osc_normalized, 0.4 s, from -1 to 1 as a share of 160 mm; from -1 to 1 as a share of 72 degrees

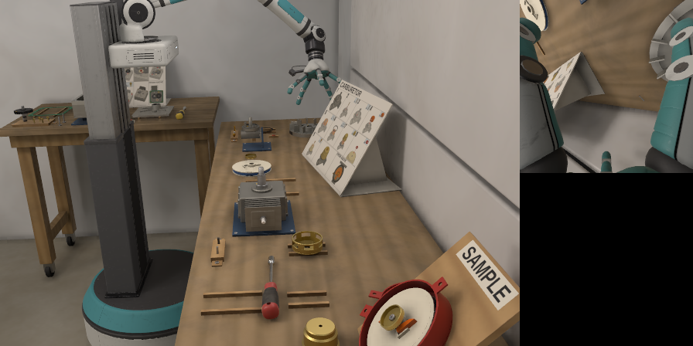R 716 7 1012, 1 -51 -86, 95 28 -16, 158, tips 0 -117 127, 112 -37 129, 69 95 129, -69 96 129, -113 -37 129. Base. Camera 490 -2037 1446, -1 94 -34, 100 -1 -4

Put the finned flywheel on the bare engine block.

[-0.081, 0.468, -0.254, 0.283, -0.042, -0.136, -1.00, 0.000, 0.000, 0.000, 0.000, 0.000, 0.000, 0.000, 0.000, 0.000, 0.000, 0.000, 0.000, 0.000, 0.000, 0.000, 0.000, 0.000, 0.000]
